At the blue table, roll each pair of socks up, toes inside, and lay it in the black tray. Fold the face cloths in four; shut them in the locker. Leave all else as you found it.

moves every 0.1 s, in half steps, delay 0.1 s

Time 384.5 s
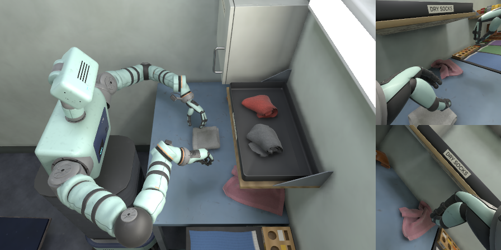C550 R512707377536593508591463519000t510535603i518538604m503541605e461653299 L502722434489582443404506527037t513486604i518436605m503436605e437710518

R476448498500492498500 L490492501489496505500
R482444498500492498500t501500500 L490492499489496505500e490512499
R484444498500494498500 L490492499487498505500
R484444498500494498500i501503501 L490492499487498505500
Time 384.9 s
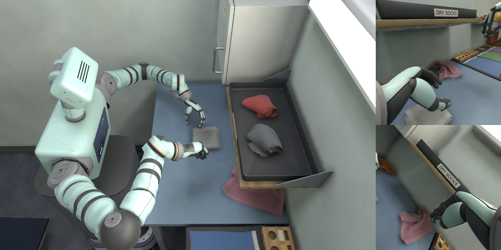C550 R506696377537592510589461524000t510535603i519538604m503541605e455647295 L500720435488576437403504523037t513486604i518436605m503436605e434711519

R484444496500492500500 L488492501487496505500
R484444496500492500500 L488492501487496505500
R484444498502494498500 L488492499489496505500
R484444498502494498500 L490492499489496505500
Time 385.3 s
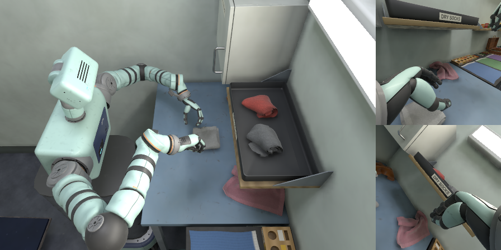C550 R503684377537592512587461529000t511535603i519539604m503541605e449642292 L498719435487569429402502521037t513486604i518436605m503436605e430713520

R486444499500492498500 L490492501487498505500
R486446499500492498500t500500499 L490492501487498505500
R488454499e480482496 L492494499492498503500
R494464497500498500500 L494494497496498500500
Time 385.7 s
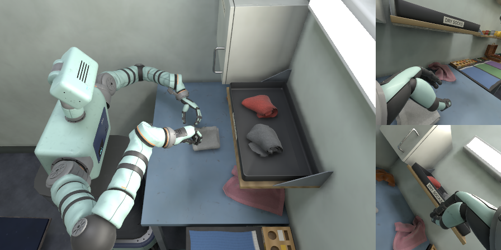C550 R500673377538591515585459534000t511535603i519539605m503541605e444638290 L496717435486562423402500518037t513486604i518436605m503436605e428714521

R496470498500498500500 L494494497498498500500
R496472500500498500500 L496496500498498500500
R496472500500498500500 L496496500498498500500
R494470499 L496494500498498502500
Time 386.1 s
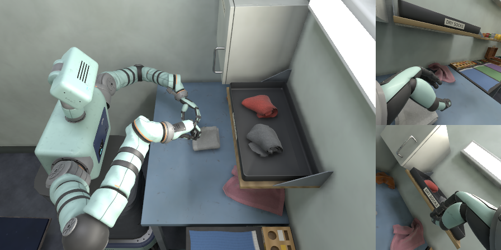C550 R500666377537591516584459535000t511535602i519540605m503541605e441636290 L496717435487560421401500517037t513486604i518436605m503436605e426715521

R494470497500498498500 L496494500498498502500
R496470498 L494494499496498500500
R496470498500498500500t500501500
R494472499 L496496500498498500500
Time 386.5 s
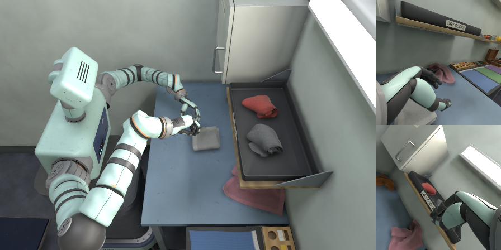C550 R499660376538591516584459536000t511535602i519540605m503541605e440634290 L495716435488558420401500515037t513486604i518436605m503436605e425715521

R496482500i500501500
hold
hold
hold
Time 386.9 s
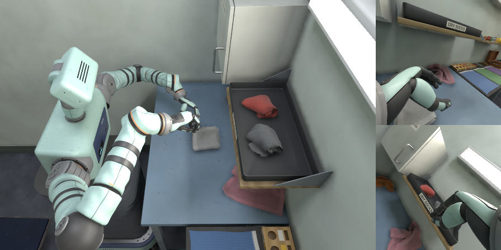C550 R499656377537591516583459537000t511535603i519539604m503541605e439633290 L495716435488557419401500514037t513486604i518436605m503436605e425715521

R502536496500502500500t500499500i501504501m500502500
R507576495500504498500t499490502i502512503m500510502
R509588493502506498500t499481501i501522502m499517501
R511588493502506498500t500480501i501523502m501518500
